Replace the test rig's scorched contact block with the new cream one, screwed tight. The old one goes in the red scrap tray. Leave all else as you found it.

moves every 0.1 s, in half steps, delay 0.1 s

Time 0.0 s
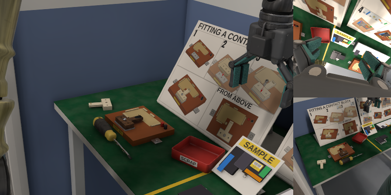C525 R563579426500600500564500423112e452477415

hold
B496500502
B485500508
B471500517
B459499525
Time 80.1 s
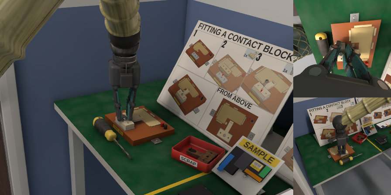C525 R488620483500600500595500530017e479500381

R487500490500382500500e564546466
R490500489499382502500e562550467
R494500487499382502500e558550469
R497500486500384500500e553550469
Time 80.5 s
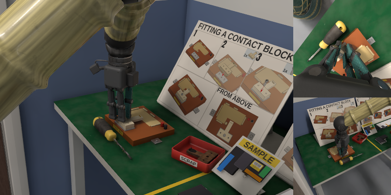C525 R485620481500600500537500593017e493509373

R499500486500386500500e550548471
R501502487499388502500e545548475
R504500489499390502500e541546478
R506500490500392500500e537546480
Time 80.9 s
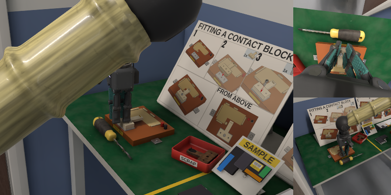C525 R486620478500600500454500589017e503520367

R508500491500392500500e535546481
R510502492500396500500e530544485
R512502495499404502500e525538489
R508500498498430499483e517526494
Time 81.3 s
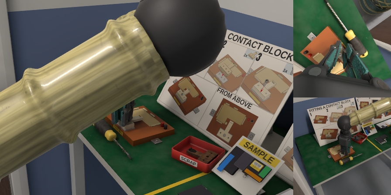C525 R488620476500600500405500530017e511529363

R503498499500466500500
R500500500500492500500
hold
hold
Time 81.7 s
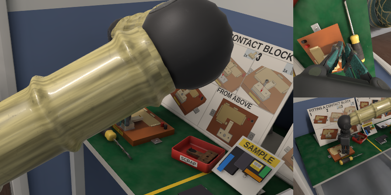C525 R489620476500600500400500507009e513533362

hold
R495500501500538500500
R489500503500576500500
R487500506500596500500e473462514
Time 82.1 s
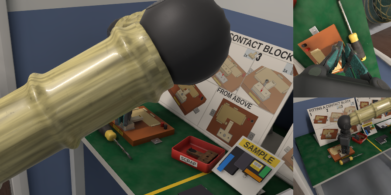C525 R488620476500600500403500526009e512532362

R489500507500604500500e472462516
R489500510500608500500e468460518
R493500512501608498500e463456522
R495500513501610498500e461454523
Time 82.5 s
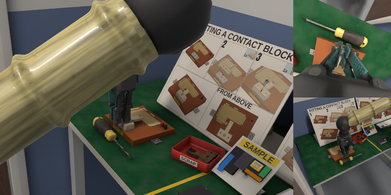C525 R486620478500600500449500586009e506523365

R499500513500612500500e456454527
R501500514500614500500e450452529
R503500514501616498500e448450529
R507500511499618497500e444450532
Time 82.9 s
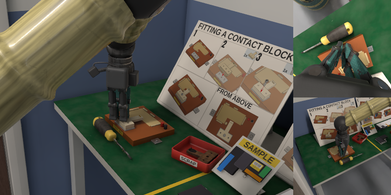C525 R485620481499600500531500595009e497514371

R510500511499620497500e438452533
R512500507499620497500
R514500504499620497500
R514500499499620497500
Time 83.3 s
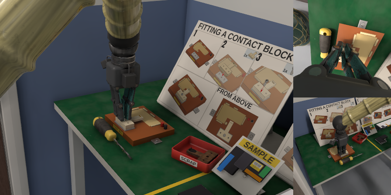C525 R487620484499600500593500536009e485504378

R514500497499618497500e427458536
R513500494498618499500
R512500491498618499500
R510500487498618499500
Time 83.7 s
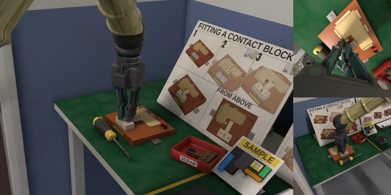C525 R491621483499600501586501449009e470495385

R508500486498618499500
R505500484498618499500e411478545
R500500484497618498500e410482546
R498500485498620499500
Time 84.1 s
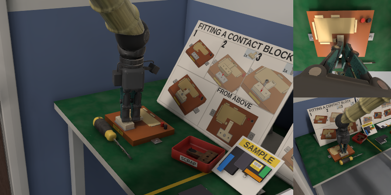C525 R493621480499600501515501401009e453489394

R495500485498620499500
R492500486498612499500
R490500489497598501500
R492500493497570501510
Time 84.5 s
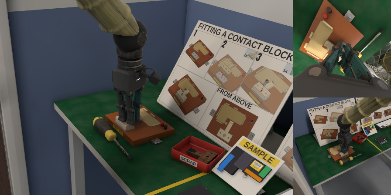C525 R492621477500600501435501424009e433487404

R495500497498534499508
hold
hold
hold
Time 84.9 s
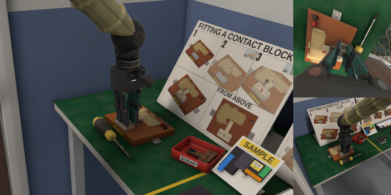C525 R491621477500600500419500442017e425488409

hold
R503498502500462500500e538494479
R508498507500422500500
R510498511500398500500
R506498513499388502500
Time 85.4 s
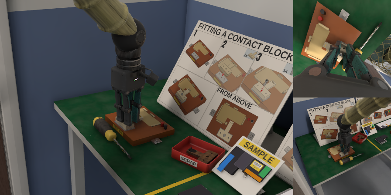C525 R492621477500600500438500421017e432487405

R501498514500384500500
R499500513500382500500e590514451
R495500516500382500500e590520454
R494500515500382500500e587524459
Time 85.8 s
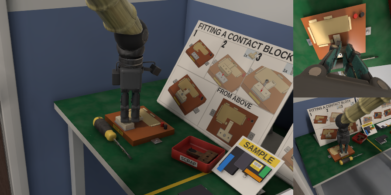C525 R492621480500600500520500402017e450488395

R490500513500382500500e582526460
R488500509500382500500e581532462
R485500505500380500500e578534463
R485500502500380500500e575538463
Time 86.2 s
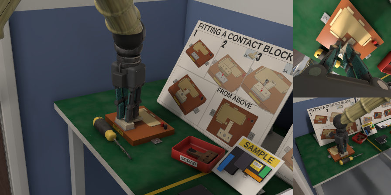C525 R490620483500600500593500464017e472496384

R484500500500382500500e572542466
R486500496497382501500e569544466
R487500495499382502500e566546467
R486500492499382502500e563548468
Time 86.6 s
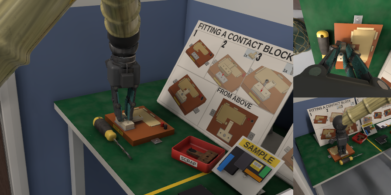C525 R487620483500600500591500540017e484503378

R488500488500382500500e562548467
R492500486500382500500e556548468
R497502486499384502500e552548471
R499500486499386502500e547548472
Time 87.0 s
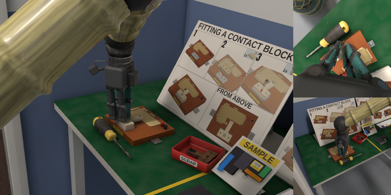C525 R485620480500600500516500599017e499515370

R501500487500388500500e544548473
R503500488500390500500e539548477
R508500491499392502500e536544479
R510502492499392502500e534544483
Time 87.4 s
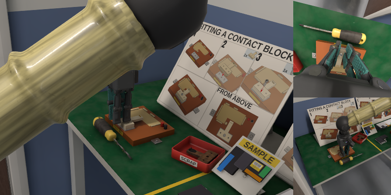C525 R486620478500600500446500584017e506523365

R511502493500396500500e530542485
R510502494500404500500e525538489
R508500498500430500483e517528494
R503500499500466500500
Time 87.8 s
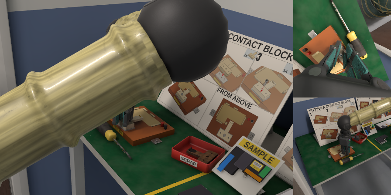C525 R488620476500600500403500522017e512532362

hold
hold
hold
hold
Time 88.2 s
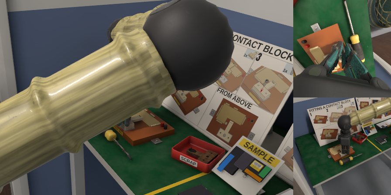C525 R489620476500600500400500507009e514534361

R495500501500538500500
R489500503500576500500
R487500506500596500500e476466513
R489500507500604500500e474464517
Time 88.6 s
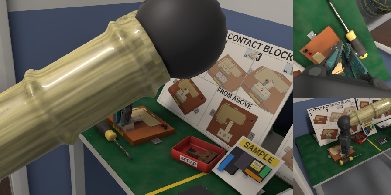C525 R487620477500600500414500551009e510528363

R489500510500608500500e470460519
R493500512500608500500e464456521
R495500513500610500500e461456523
R499502513501612498500e457454526
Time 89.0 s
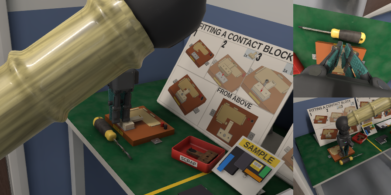C525 R485620479500600500468500595009e505522367

R502502513501614498500e454452526
R505502512501618498500e450452529
R507502511498620499500
R511502509498620499500
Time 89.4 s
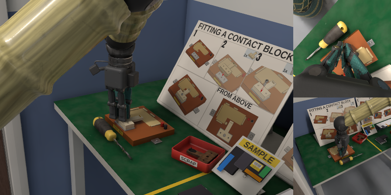C525 R486620482499600501551500586009e495512372

R512502507499618497500e437452532
R514502504499618497500e434454533
R514502499499620497500e428454534
R516502496499620497500
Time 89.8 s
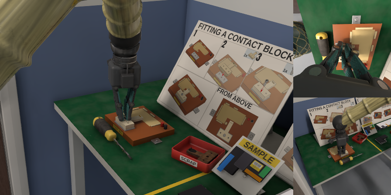C525 R489621484499600501600501503009e479500381

R514502492498618499500
R513502489498618499500
R510502487497618498500e414466542
R508502486497618498500e413472544
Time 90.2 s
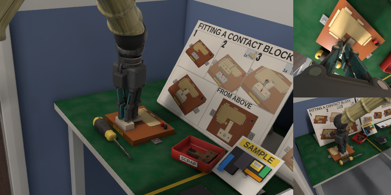C525 R492621483499600501573502432009e467494386

R505502484498618499500e410474546
R501502482498620499500e407478547
R499500483497620498500e405484551
R496500484496618500500e403492554
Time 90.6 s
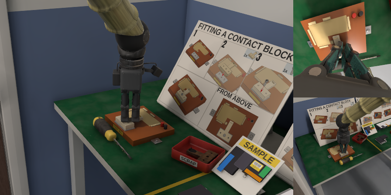C525 R493621479500600501481501402009e445488397

R492500486497610501500e408498553
R490500489498600499500e416502548
R492500493498572499510e436504537
R497500498498532499508
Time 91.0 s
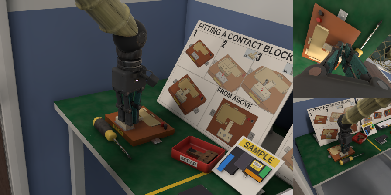C525 R491621477500600501424500435010e431487405

hold
R501502498500500500500
R498500499
hold
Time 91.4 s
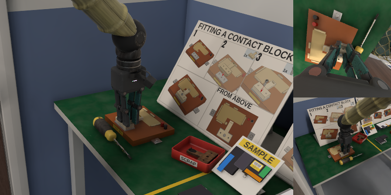C525 R491621477500600501419500441017e427488407

hold
hold
R502498504498462499500
R505496508498424499500
R507496511500400500500
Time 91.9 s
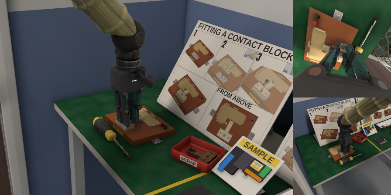C525 R491621477501600500426500433017e429487406

R506496513499388502500e593502448
R502498515500382500500
R501500514500382500500
R496500514500382500500
